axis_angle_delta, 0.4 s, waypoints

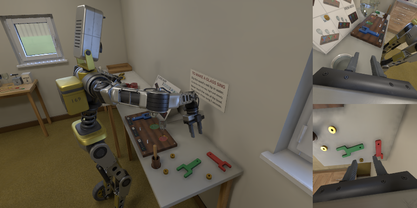R 415 -494 166, -3 -33 -94, 100 -9 -1, 46. L 401 345 131, 1 -87 -50, -100 -1 0, 35. Base. Camera -189 -976 746, 51 72 -46, 80 -60 -5

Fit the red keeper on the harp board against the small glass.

right position: 6.1 -9.2 -9.8; rotation: -0.71 -0.50 0.50 0.6
left position: 0.0 0.0 0.0
